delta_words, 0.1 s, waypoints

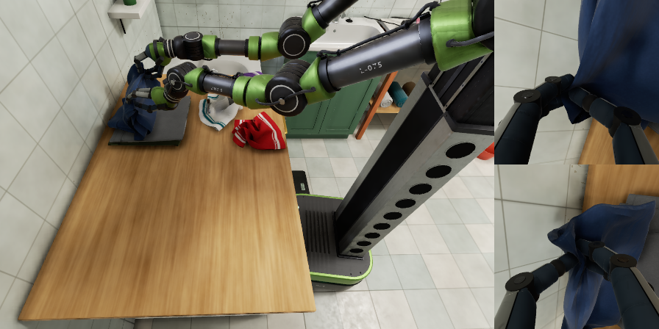R -381 545 873, -73 68 5, 67 70 25, 1, tips 0 -6 142, 12 6 149, -12 18 144. L -368 559 702, -96 27 10, 28 95 15, 0, tips 0 0 141, 12 -11 151, -12 -19 144. Base. Camera 1564, 3 78 62, 100 -3 0

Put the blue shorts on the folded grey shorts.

R right 29 down 20 tipleft 1 close 1t500514492i500476487m500497499 L right 30 down 20 near 1 ccw 1 tipright 3t500486492i500528485m500503499 B500501500
